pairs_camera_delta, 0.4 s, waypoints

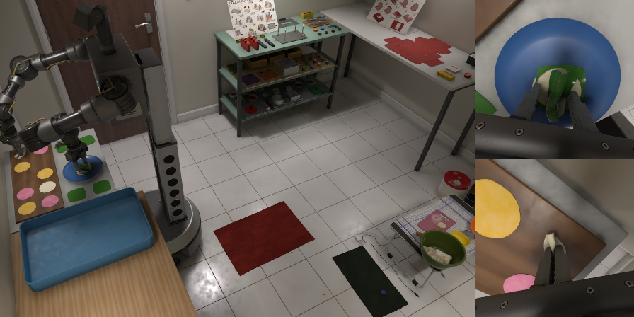R -1166 -27 2025, -1 74 67, -96 -18 19, 4. L -801 38 1945, 0 74 67, 37 -63 69, 45. Base. Camera 1376, 1 -74 -67

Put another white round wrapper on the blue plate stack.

R: position x=+0 y=+0 z=+1 rotation rx=+0.1 ry=+0.1 rz=-0.1 grip=+2 | L: position x=-8 y=-3 z=+3 rotation rx=+0.0 ry=-0.2 rz=+0.0 grip=-1 | base forward=+0 left=+0 turn_left=+0.0
